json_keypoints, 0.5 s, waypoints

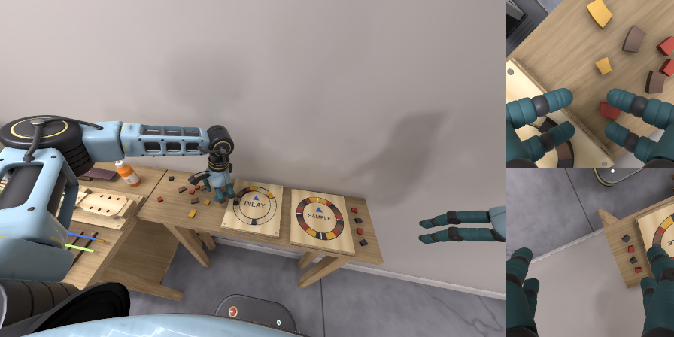R 295 -373 208, 0 1 -100, 42 91 1, 112, tips 19 -66 131, 19 66 131, -19 66 131, -19 -66 131. L 428 192 45, -15 14 -98, 67 74 1, 28, tips 19 22 109, 19 -22 109, -19 -22 109, -19 22 109. Base. Camera 131 12 547, 65 12 -75, 17 -98 0
{"right": {"points": [294.4, -373.8, 327.8, 266.9, -432.7, 207.4, 322.1, -313.1, 208.2], "thumb": [18.6, -65.9, 131.1], "index": [18.6, 65.8, 131.2], "middle": [-18.6, 65.7, 131.2], "ring": [-18.6, -65.7, 131.2]}, "left": {"points": [445.5, 174.4, 162.2, 443.5, 209.2, 44.9, 411.6, 173.8, 44.6], "thumb": [18.5, 21.8, 109.3], "index": [18.6, -22.0, 109.1], "middle": [-18.6, -22.2, 108.9], "ring": [-18.6, 22.2, 109.0]}, "base": [0.0, 0.0, 0.000]}

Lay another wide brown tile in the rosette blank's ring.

{"right": {"points": [293.6, -372.7, 328.0, 266.3, -431.9, 207.6, 321.4, -312.3, 208.3], "thumb": [18.6, -65.8, 131.2], "index": [18.6, 65.7, 131.2]}, "left": {"points": [414.1, 271.3, 144.5, 423.2, 305.1, 27.3, 381.5, 282.7, 27.1], "thumb": [18.5, 21.4, 109.2], "index": [18.6, -22.1, 109.0], "middle": [-18.6, -22.3, 108.8], "ring": [-18.6, 22.3, 108.9]}, "base": [-0.1, -0.1, 0.000]}
